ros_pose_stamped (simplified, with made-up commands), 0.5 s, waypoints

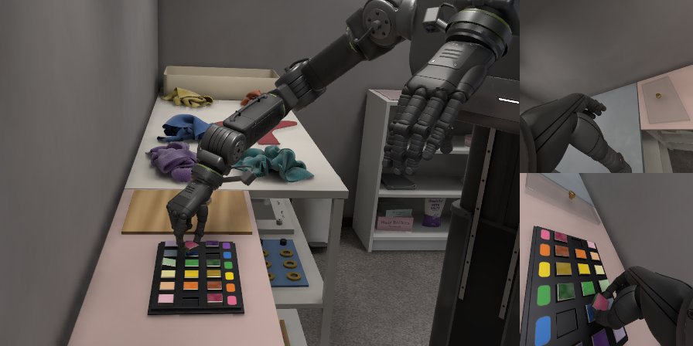R 415 -373 42, -1 -1 -100, 99 12 -1, 12, tips 13 23 105, 13 57 105, 6 38 53, -9 36 47, -19 35 43. L 465 122 360, 0 0 -100, -100 0 0, 81, tips 13 10 103, 18 -89 104, 3 -90 105, -11 -90 102, -24 -88 86. Base. Camera 967 425 519, -64 -70 -32, -75 66 5
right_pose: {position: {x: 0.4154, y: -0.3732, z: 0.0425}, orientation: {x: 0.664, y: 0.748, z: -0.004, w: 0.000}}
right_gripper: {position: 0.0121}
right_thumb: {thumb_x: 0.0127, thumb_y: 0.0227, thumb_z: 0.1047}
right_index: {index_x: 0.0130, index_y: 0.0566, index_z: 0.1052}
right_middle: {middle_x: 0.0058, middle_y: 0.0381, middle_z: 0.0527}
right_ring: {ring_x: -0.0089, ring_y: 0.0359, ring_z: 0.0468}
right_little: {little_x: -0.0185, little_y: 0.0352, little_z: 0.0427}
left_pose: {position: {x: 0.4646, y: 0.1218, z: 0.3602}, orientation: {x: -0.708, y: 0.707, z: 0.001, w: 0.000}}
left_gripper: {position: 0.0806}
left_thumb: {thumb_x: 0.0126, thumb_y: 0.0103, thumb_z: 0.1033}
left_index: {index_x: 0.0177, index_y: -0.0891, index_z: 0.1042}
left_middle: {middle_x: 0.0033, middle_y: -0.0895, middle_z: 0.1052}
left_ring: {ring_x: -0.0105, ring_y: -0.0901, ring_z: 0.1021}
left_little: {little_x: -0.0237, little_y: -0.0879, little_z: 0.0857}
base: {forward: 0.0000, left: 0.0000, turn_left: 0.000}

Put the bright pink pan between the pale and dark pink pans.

right_pose: {position: {x: 0.4734, y: -0.2876, z: 0.0436}, orientation: {x: 0.453, y: 0.892, z: 0.002, w: -0.002}}
right_gripper: {position: 0.0000}
right_thumb: {thumb_x: 0.0134, thumb_y: 0.0317, thumb_z: 0.1024}
right_index: {index_x: 0.0142, index_y: 0.0474, index_z: 0.1029}
right_middle: {middle_x: 0.0058, middle_y: 0.0376, middle_z: 0.0530}
right_ring: {ring_x: -0.0091, ring_y: 0.0360, ring_z: 0.0465}
right_little: {little_x: -0.0182, little_y: 0.0352, little_z: 0.0428}
left_pose: {position: {x: 0.4646, y: 0.1218, z: 0.3601}, orientation: {x: -0.708, y: 0.707, z: 0.002, w: 0.000}}
base: {forward: -0.0001, left: 0.0000, turn_left: 0.000}
